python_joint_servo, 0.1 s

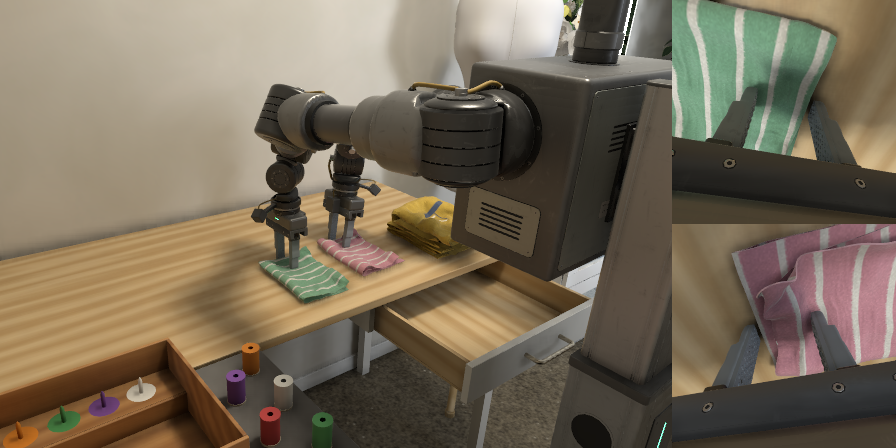R joints 81 -15 -129 25 -59 34 54, 643 -26 795, -2 12 -99, -100 3 3, 50. L joints 86 5 -120 53 -63 16 50, 623 149 795, -4 0 -100, 100 -4 -4, 51. Torso joints 735. Base. Camera -378 821 1392, 71 -58 -39, -62 -78 4
right.servo_j([1.415, -0.256, -2.250, 0.434, -1.029, 0.587, 0.940])
right.gripper.move(0.050)
left.servo_j([1.494, 0.081, -2.102, 0.918, -1.108, 0.281, 0.874])
left.gripper.move(0.051)
torso.move(0.735)
base.move(0.000, 0.000, 0.000)

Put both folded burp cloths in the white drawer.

right.servo_j([1.410, -0.260, -2.262, 0.425, -1.021, 0.597, 0.943])
left.servo_j([1.490, 0.079, -2.104, 0.914, -1.106, 0.279, 0.874])
left.gripper.move(0.050)
base.move(0.000, 0.000, 0.001)
